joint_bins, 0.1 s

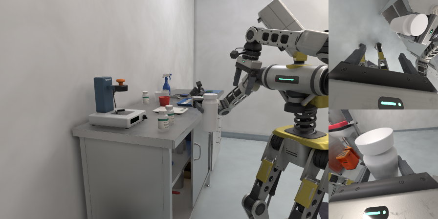R joints 15 43 -5 114 -70 67 -52, 417 -143 1028, 22 95 -24, 98 -22 0, 70. L joints 113 21 -81 105 -67 87 76, 350 -19 1142, 6 -24 -97, -21 -95 23, 94. Torso joints 412. Camera 1023 721 1257, -39 -90 -21, -92 40 -2

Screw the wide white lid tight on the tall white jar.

122 123 121 133 120 122 126 131 129 122 123 124 128 129 140 218 128
